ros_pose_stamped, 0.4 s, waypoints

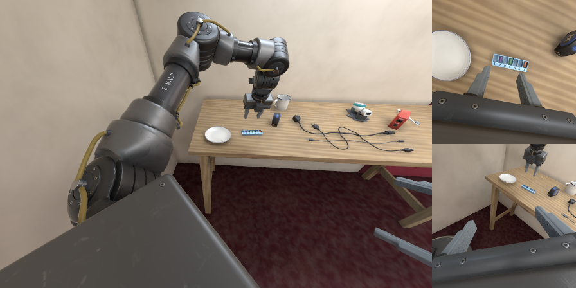R 448 -68 215, 6 92 -38, 93 9 36, 110. L 634 408 129, 21 27 -94, 77 -63 0, 50. Camera 105 63 494, 49 56 -67, 76 -66 0
right_pose: {position: {x: 0.4478, y: -0.0677, z: 0.2150}, orientation: {x: -0.480, y: -0.678, z: -0.475, w: 0.292}}
right_gripper: {position: 0.1100}
left_pose: {position: {x: 0.6340, y: 0.4081, z: 0.1288}, orientation: {x: -0.890, y: -0.422, z: -0.157, w: 0.077}}
left_gripper: {position: 0.0499}

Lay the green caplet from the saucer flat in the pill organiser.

finished: true
